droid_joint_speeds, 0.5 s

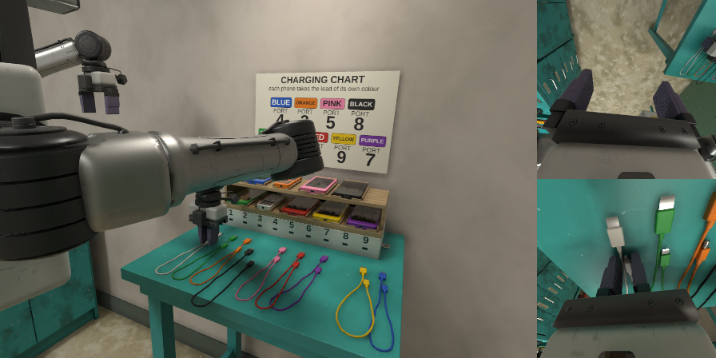R joints 92 13 -111 95 90 -69 75, 484 8 14, 0 0 -100, 12 -99 0, 18. L joints 128 68 -97 112 115 -111 57, 400 366 358, 0 0 -100, 16 -99 -1, 94. Torso joints 244. Base. Camera -54 -552 383, 80 54 -24, 56 -82 3

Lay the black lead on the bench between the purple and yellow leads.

[0.04, 0.02, 0.03, 0.03, 0.03, -0.03, 0.00, 0.45, 0.00, 0.00, 0.00, 0.00, 0.00, 0.00, 0.00, 0.00, 0.000, 0.000, 0.000, 0.000]
